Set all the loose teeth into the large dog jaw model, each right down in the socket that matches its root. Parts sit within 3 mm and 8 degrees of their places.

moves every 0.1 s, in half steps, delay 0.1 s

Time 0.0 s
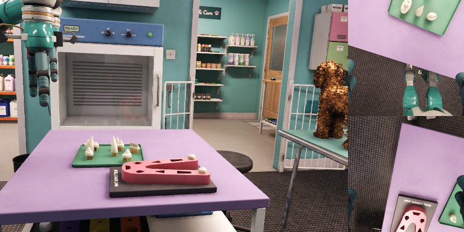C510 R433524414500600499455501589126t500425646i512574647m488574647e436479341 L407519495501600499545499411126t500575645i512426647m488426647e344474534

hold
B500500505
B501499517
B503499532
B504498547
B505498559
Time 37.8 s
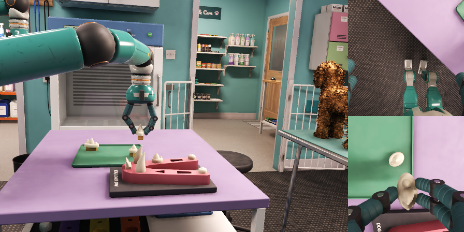C510 R480559490500600499599500511020t500482645i512519646m488520646e460496419 L370519522501600500578499437126t500575645i512426647m488426647e297474533

R560498438500594500500e512494459
R564502437500592500500e511498457
R567506435500592500500e510502461
R565512435500586500500e509502467
R562516439498578500500
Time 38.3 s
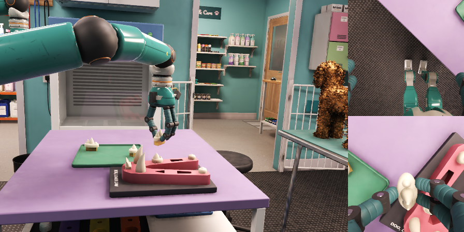C510 R497559473500600500572500431020t500482645i512519646m488520646e463495407 L370519522501600500578499437126t500575645i512426647m488426647e297474533

R550520451500558500500
R534526465500536500500
R517516484500516498500
hold
R500500500
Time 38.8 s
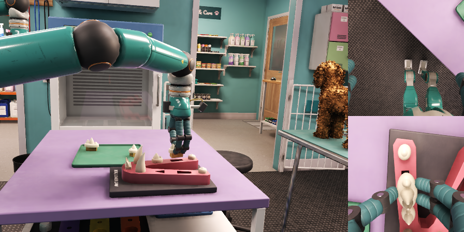C510 R509564462500600500534500406020t500482645i512519646m488520646e465497402 L370519522501600500578499437126t500575645i512426647m488426647e297474533

hold
hold
R499502504498500500500
R499506508496500499500
R499510506496500499500
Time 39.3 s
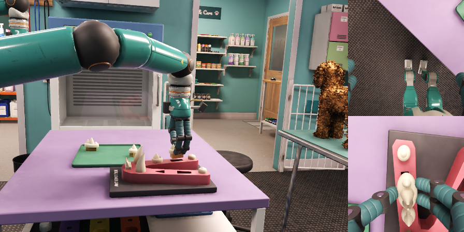C510 R509564462501600499534499406020t500482645i512519646m488520646e465497403 L370519522501600500578499437126t500575645i512426647m488426647e297474533

R500512502
R500516500
R500518500
R500516500
R500512500
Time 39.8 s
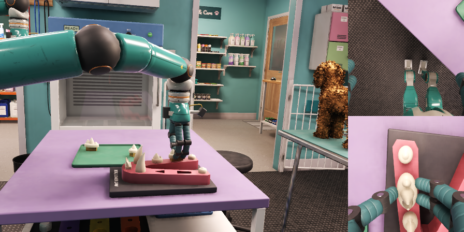C510 R509569463501600497534497406020t500482645i512519646m488520646e465499404 L370519522501600500578499437126t500575645i512426647m488426647e297474533

R500506500
hold
R500500500
hold
Rt500509497i500493498m500492498
R500502500t500503499i500497499m500497499
R500504500t500499500i500501500m500501500
Rt500498500i500502500m500502500
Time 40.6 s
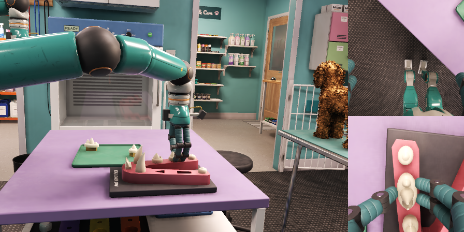C510 R509570463501600497534497406021t500481646i512519646m488520647e465500404 L370519522501600500578499437126t500575645i512426647m488426647e297474533

Rt500497500i500504500m500504500
Rt500496500i500505500m500504500
Rt500494500i500506500m500505500
Ri500503500m500502500
Rm500501500
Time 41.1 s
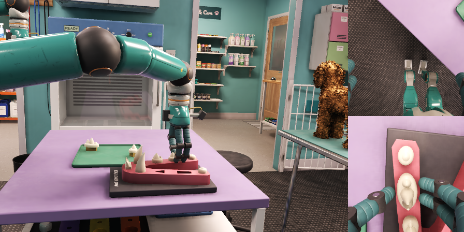C510 R509570463501600497534497406032t500476646i512525646m488525647e465500404 L370519522501600500578499437126t500575645i512426647m488426647e297474533

R500494500
R500468500
R495440503500498500500
R471434528500492500500
R443448558500484502500e485470530
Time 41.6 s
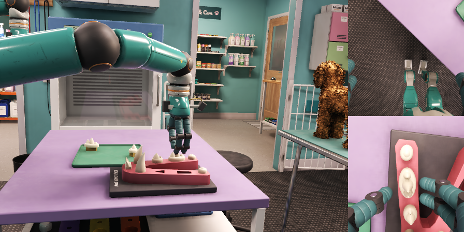C510 R508562463501600497535497406035t500474646i512525646m488525647e464498404 L370519522501600500578499437126t500575645i512426647m488426647e297474533

R423474579500474502500
R416494586502468500500
R414512584502466500500
R417520582502466502500
R421530579502468502500e481510560
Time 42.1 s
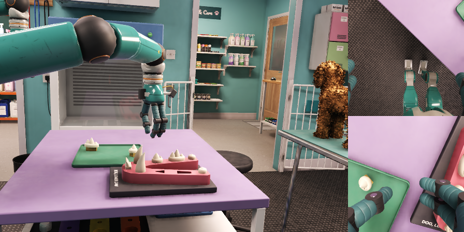C510 R487558485501600499558498419035t500474646i512525646m488525647e461494414 L370519522501600500578499437126t500575645i512426647m488426647e297474533

R429538570502472500500e480508554
R450540549502482500500
R471538528502490500500
R490526513
R497510506500498500500
